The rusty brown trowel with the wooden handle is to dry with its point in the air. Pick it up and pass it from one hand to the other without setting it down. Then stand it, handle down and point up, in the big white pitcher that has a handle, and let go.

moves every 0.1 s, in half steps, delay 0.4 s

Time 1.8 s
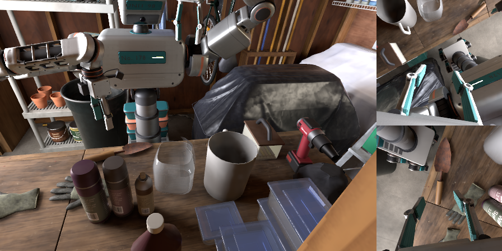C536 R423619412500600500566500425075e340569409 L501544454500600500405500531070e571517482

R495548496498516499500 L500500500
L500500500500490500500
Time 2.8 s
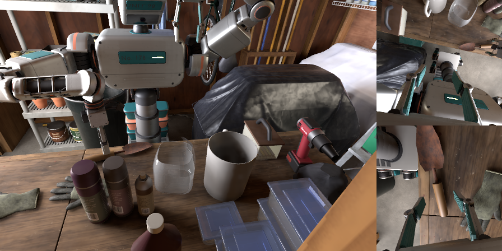C536 R421641410500600500545500411075e337584410 L501544454500600500402500480070e571516483

hold
hold
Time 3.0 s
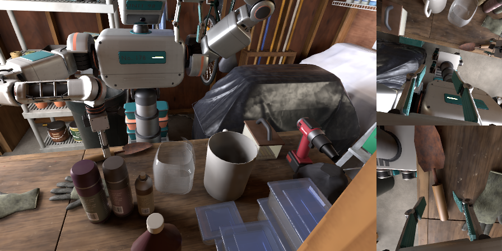C536 R421648410500600500546500411072e337586410 L501544454500600500402500480070e571516483

hold
hold
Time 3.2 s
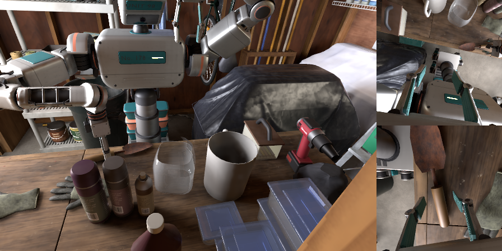C536 R421654410500600500546500411072e337591411 L501544454500600500402500480070e571516483

R500500500500500500460
R500500500500500500460
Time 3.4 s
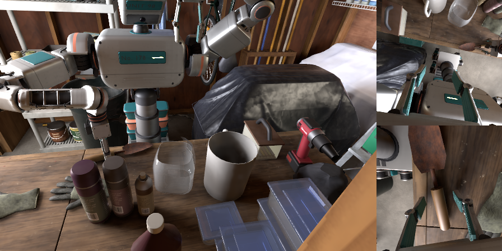C536 R421655410500600500546500411072e337591411 L501544454500600500402500480070e571516483

R500500500500500500460
R500500500500500500460
R500500500500500500460
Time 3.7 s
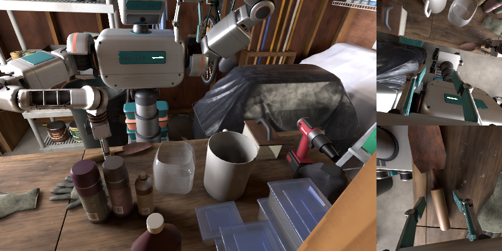C536 R421655410500600500546500411072e336591411 L501544454500600500402500480070e571516483

R500500500500500500468
hold
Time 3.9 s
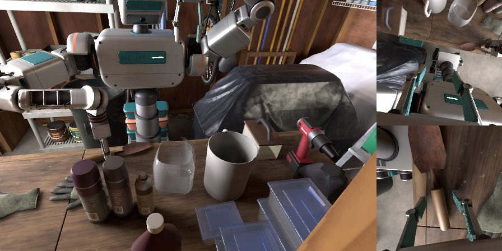C536 R421655410500600500546500411049e336591411 L501544454500600500402500480070e571516483

hold
R500496500 L501502498499500502490
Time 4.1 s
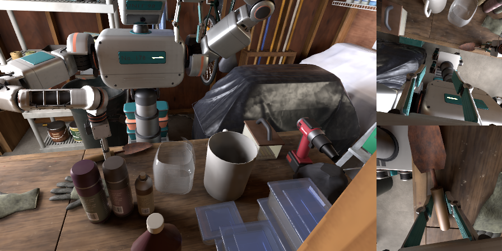C536 R421655410500600500546500411029e336591411 L501544454500600500402500480070e571516483

R500474500499504497500 L497508486493500506500
R503444499498508493500 L495516470486500514500
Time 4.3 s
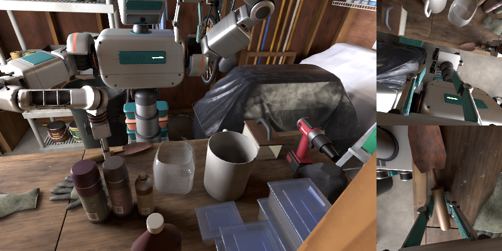C536 R421655410500600500546500411029e336591411 L501544454500600500402500480070e571516483

R508410497498514484500 L493526452478500524500
R516388493498518478500 L492534439471500530500
R525388490498522471500e473486513 L490540432467500534500
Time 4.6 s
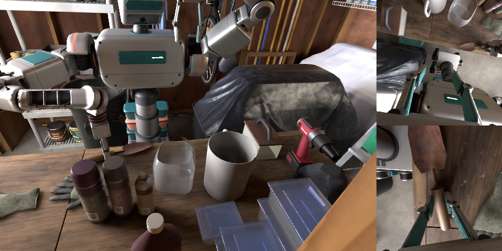C536 R421655410500600500546500411029e337591411 L501544454499600500402499480070e571516483

R536398486498526467500 L488540427465500536500
R543418484499528463500 L488540427465500536500
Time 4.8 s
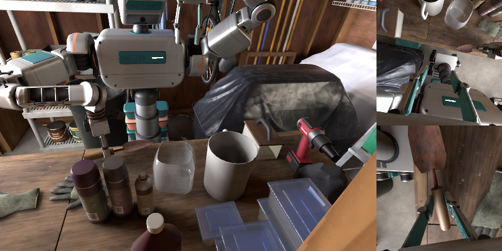C536 R421648410504600499542497409029e335588412 L501546450494600493402492480060e575520481

R548432480502528462500 L486538426465500536500
R549442478502528462500 L488540427465500536500
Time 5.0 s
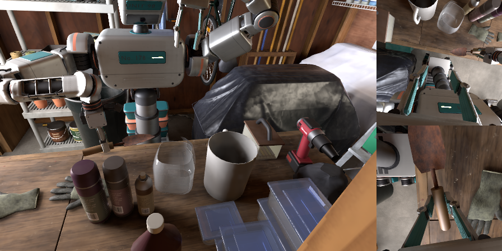C536 R423638409511599497536493407029e332586413 L500550444484598484403482481060e580527479

R552446477504528463500 L488540427465500536500
R552448477504528461500 L490540427465500536500
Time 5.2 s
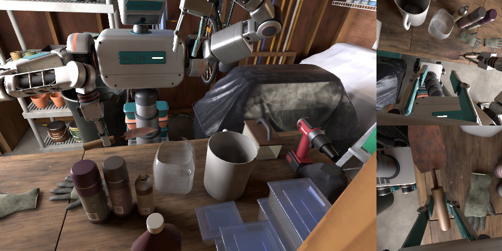C536 R427630408521598496528490404029e331587413 L499553438475593475406470484060e585534478

R554446478506526462500 L489538429465500536500
R551446479507526460500 L490538427464500537500
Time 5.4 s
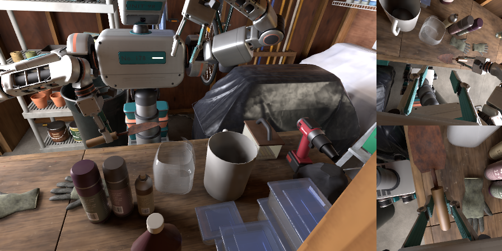C536 R431625406531595494519488402029e330589414 L498556432466587466409460488060e589542478

R552446477507524460500 L488538427464500537500
R552446477509524461500 L490538427465500536500
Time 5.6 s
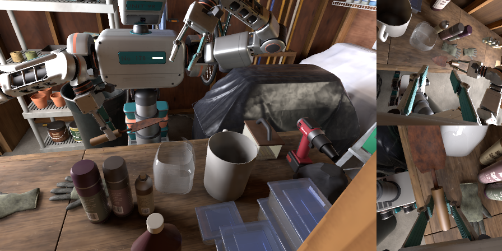C536 R435621404540591492509488401029e330591414 L497560426457580457414450492060e593550478

R551448479511522461500 L488536431465500534500e529590531
R543454483509520465500 L491534441469500531500e521576530
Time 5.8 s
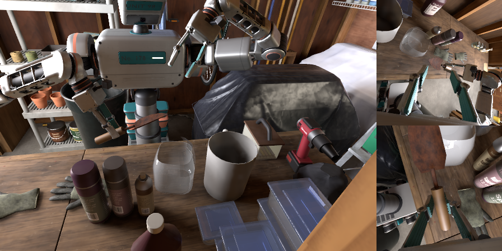C536 R438618403547588491503489401029e330592415 L496562421452573451418443496060e595554479

R536464486509516471500 L493528452475500525500
R521476491 L496518471483500515500
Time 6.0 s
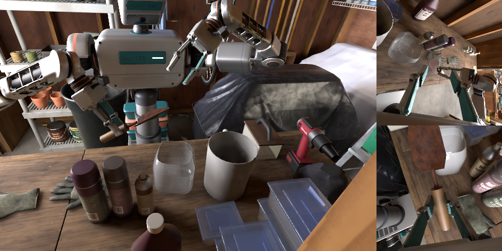C536 R444612401558581489492492401029e331597415 L495566413443559443426433504060e600567482

hold
R503494499500500496500
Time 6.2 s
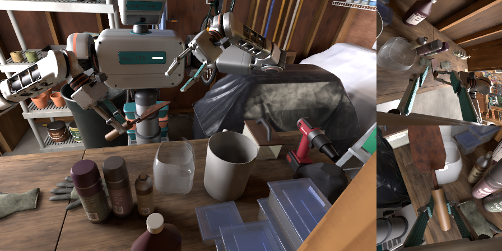C536 R448608399566574488486497401029e332600415 L494569408438548438433427511060e602573484

L500500500499500502500
hold
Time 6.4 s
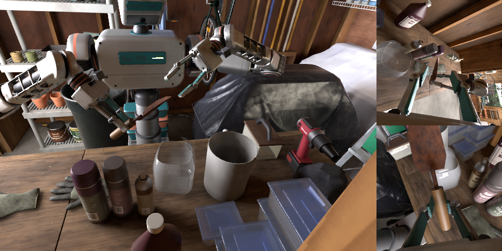C536 R450606398570571487482500402029e333602415 L493571405435541435437424515060e603578486

R500500500
hold
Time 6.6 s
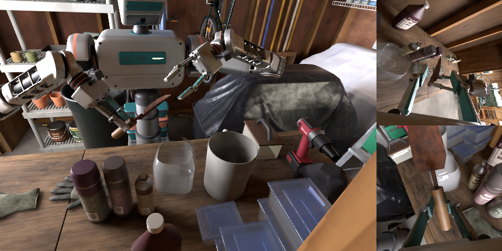C536 R451605398570570487481500402029e333603415 L493571404435539435438423516060e603578486

L489506489500500500490
L470518473
